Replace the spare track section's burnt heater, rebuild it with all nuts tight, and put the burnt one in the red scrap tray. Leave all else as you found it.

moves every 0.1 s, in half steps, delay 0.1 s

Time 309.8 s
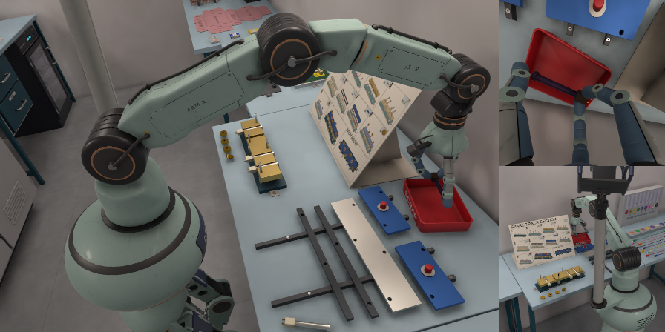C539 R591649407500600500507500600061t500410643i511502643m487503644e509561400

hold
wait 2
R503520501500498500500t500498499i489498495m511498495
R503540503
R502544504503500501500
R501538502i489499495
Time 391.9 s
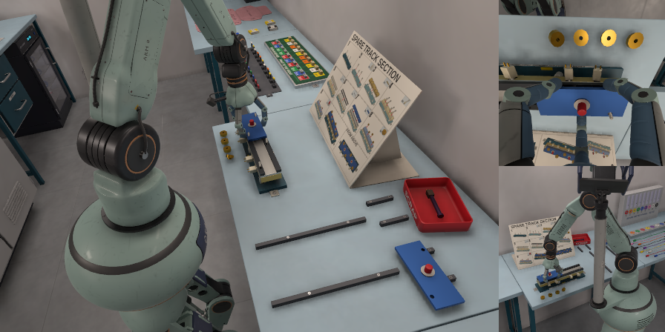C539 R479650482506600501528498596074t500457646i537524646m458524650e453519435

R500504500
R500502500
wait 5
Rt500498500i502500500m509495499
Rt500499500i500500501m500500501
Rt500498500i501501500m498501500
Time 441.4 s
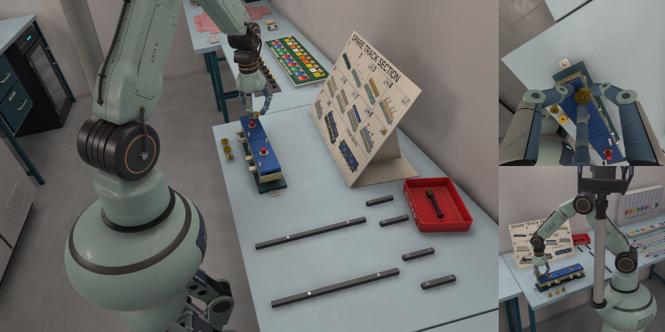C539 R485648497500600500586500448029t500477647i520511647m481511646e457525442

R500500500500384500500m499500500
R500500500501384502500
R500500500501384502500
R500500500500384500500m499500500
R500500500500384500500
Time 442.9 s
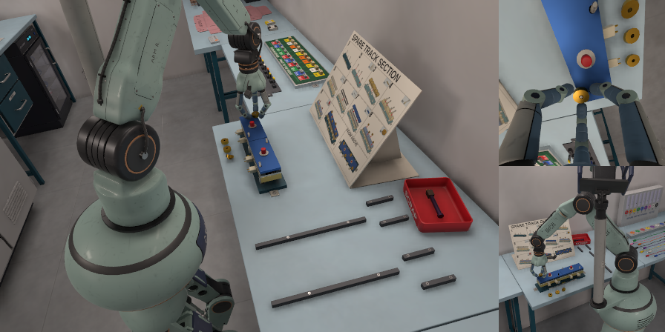C539 R485648497500600500407500537030t500477647i520511647m480511646e457525442

R500502500500384500500
R500500500500382500500
R500500500500384500500
R500500500502394499500
R500500500502436499500
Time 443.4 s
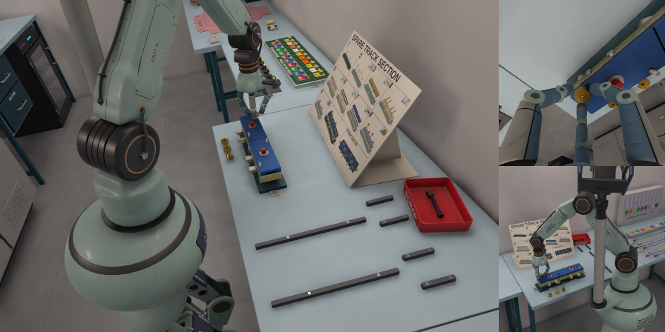C539 R485648497500600500425500434030t500477647i520511647m480511646e457525442

R502500499500478500500
hold
R500500500
Rt500505500i495498500m504498500
hold
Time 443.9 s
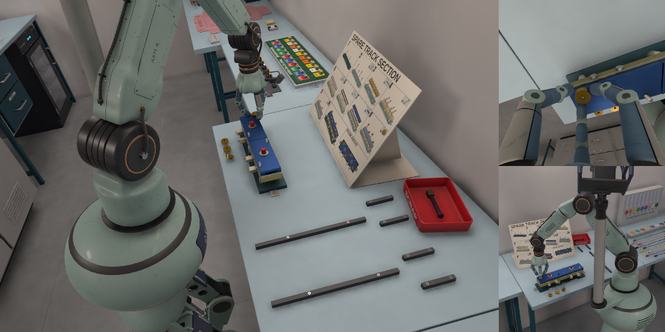C539 R485648497500600500439500421029t500478647i519511647m480511646e457525442

R500500500500504500500t500505500i495497500m504498500
R500500500500506500500t500505500i499500499m504498500
R500500500500512500500t500501500m504498500
R498500501500528500500t500504498i493496497m504498498
R500500500500546500500t500510495i485491493m511493494
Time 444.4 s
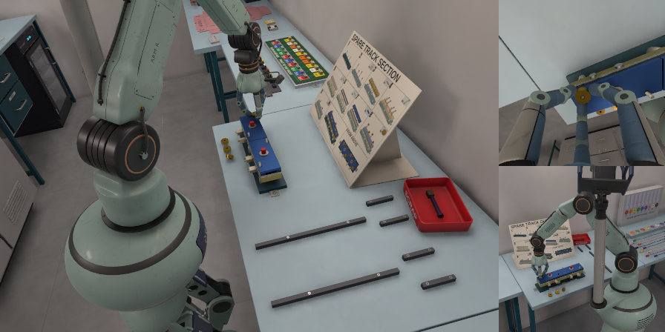C539 R485648497500600500430500429022t500482647i518510647m485510647e457525442

R500500500500566500500t500513494i481490491m513491492
R500500500500580500500t500512494i482492491
R500500500500584500500i483492492
R498500501500584500500t500513493i481491490m514490491
R498500501500586500500t500512494i482492491m513491492
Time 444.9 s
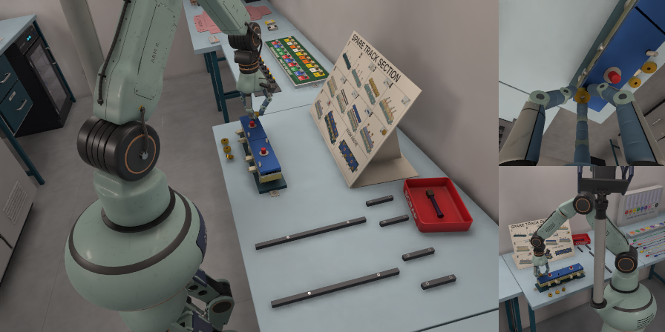C539 R485648497500600500400500494019t500483646i517508647m485509646e457525442

R498500501500584500500t500514493i480491490m515490491
R500500500500584500500t500516492i479490488m517489490
R501498502500586500500t500517492i478490488m518489489
R499498503500584500500
R499500503500586500500t500515492i480491489m516490490
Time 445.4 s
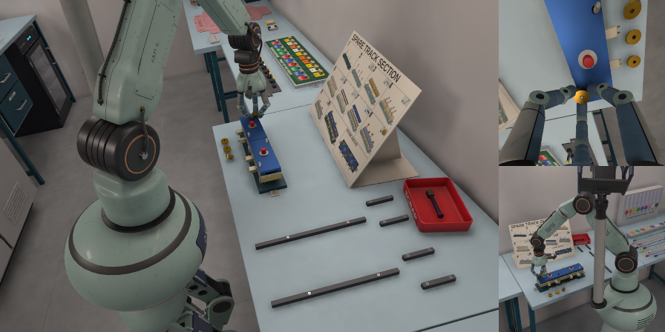C539 R485648497500600500426500568019t500483647i516508647m485509646e457525442

R499500503500586500500t500517492i478490488m518489489
R501498502500586500500
R501498502500586500500
R501498502500586500500i479490488
R501500502502584499500
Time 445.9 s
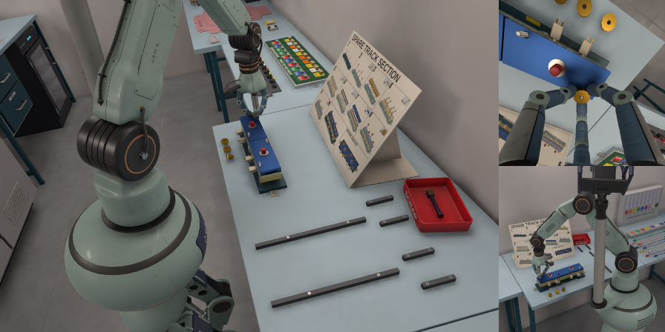C539 R485648497500600499500501600019t500483647i516508646m485508646e457525442

R499500503502584499500
R499498503500584500500
R501498502500586500500
R501498502500584500500
R500498500500586500500
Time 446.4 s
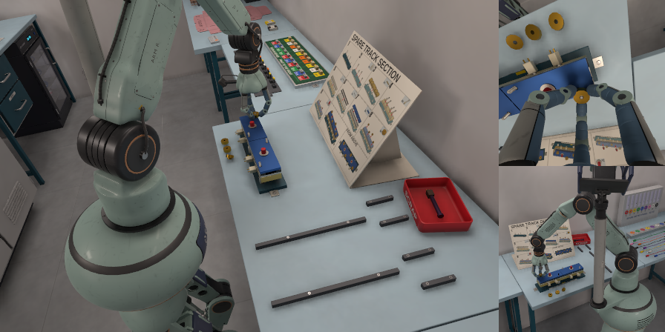C539 R485648497500600500571500570019t500483647i516508646m485508646e457525442

R501498502500586500500
R499498503500584500500t500514493i482492491m515489491
R499498503500586500500t500513493i484494492m513490492
R500498500500586500500t500514493i482492491m515489491
R500500500499586498500t500516492i480491489m517487489
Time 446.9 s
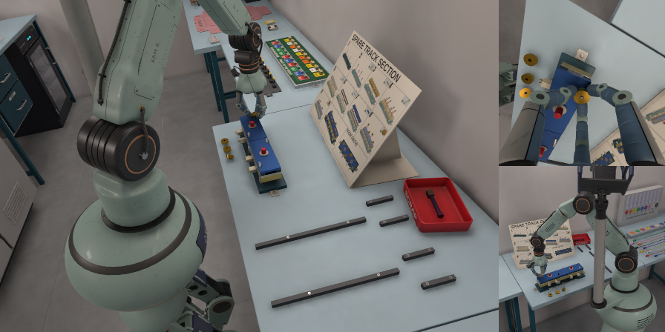C539 R485648497500600500600500496019t500483646i516508647m485510646e457525442

R501500502499580498500i479491489m518485488
R501498502500562500500m517484488
R500498500500542500500i478492489m516483488
R500498500502532499500
R500500500500490500500
